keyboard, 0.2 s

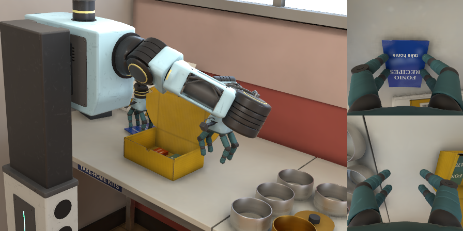R 170 606 1316, 0 100 0, -74 0 67, 58, tips 19 -37 131, 19 37 131, -19 37 131, -19 -37 131. L -101 716 1787, 0 100 0, -64 0 77, 66, tips 19 42 131, 19 -41 131, -19 -41 131, -19 41 131. Base. Camera 1520, 2 35 94, 100 -6 0

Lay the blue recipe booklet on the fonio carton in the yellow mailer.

L> a7 r28 s6 x15
